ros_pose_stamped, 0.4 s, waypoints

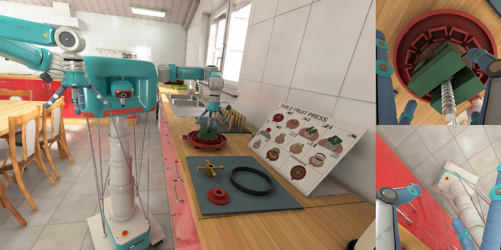R 373 -240 246, 1 1 -100, -95 31 0, 62, tips 0 -38 123, 95 0 110, 0 38 123, -95 0 110. L 438 363 124, 2 2 -100, 83 -55 1, 100, tips 0 57 123, 87 0 116, 0 -56 123, -83 0 118. Base. Camera 1059 -322 416, -73 60 -32, 62 78 8
right_pose: {position: {x: 0.3731, y: -0.2399, z: 0.2464}, orientation: {x: -0.586, y: 0.810, z: 0.001, w: 0.006}}
right_gripper: {position: 0.0620}
right_thumb: {thumb_x: 0.0000, thumb_y: -0.0376, thumb_z: 0.1230}
right_index: {index_x: 0.0949, index_y: 0.0000, index_z: 0.1097}
right_middle: {middle_x: 0.0000, middle_y: 0.0378, middle_z: 0.1229}
right_ring: {ring_x: -0.0946, ring_y: 0.0000, ring_z: 0.1101}
left_pose: {position: {x: 0.4379, y: 0.3633, z: 0.1243}, orientation: {x: -0.881, y: -0.473, z: -0.014, w: 0.003}}
left_gripper: {position: 0.0999}
left_thumb: {thumb_x: 0.0000, thumb_y: 0.0570, thumb_z: 0.1232}
left_index: {index_x: 0.0869, index_y: 0.0000, index_z: 0.1163}
left_middle: {middle_x: 0.0000, middle_y: -0.0564, middle_z: 0.1233}
left_ring: {ring_x: -0.0834, ring_y: 0.0000, ring_z: 0.1180}
base: {forward: 0.0000, left: 0.0000, turn_left: 0.000}

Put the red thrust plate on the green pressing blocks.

right_pose: {position: {x: 0.3731, y: -0.2401, z: 0.2464}, orientation: {x: -0.586, y: 0.810, z: 0.001, w: 0.006}}
right_gripper: {position: 0.0624}
right_thumb: {thumb_x: 0.0000, thumb_y: -0.0369, thumb_z: 0.1230}
right_index: {index_x: 0.0959, index_y: 0.0000, index_z: 0.1090}
right_middle: {middle_x: 0.0000, middle_y: 0.0382, middle_z: 0.1229}
right_ring: {ring_x: -0.0971, ring_y: 0.0000, ring_z: 0.1076}
left_pose: {position: {x: 0.3800, y: 0.2545, z: 0.2310}, orientation: {x: -0.881, y: -0.473, z: 0.001, w: 0.006}}
left_gripper: {position: 0.1022}
left_thumb: {thumb_x: 0.0000, thumb_y: 0.0579, thumb_z: 0.1231}
left_index: {index_x: 0.0957, index_y: 0.0000, index_z: 0.1088}
left_middle: {middle_x: 0.0000, middle_y: -0.0578, middle_z: 0.1233}
left_ring: {ring_x: -0.0965, ring_y: 0.0000, ring_z: 0.1081}
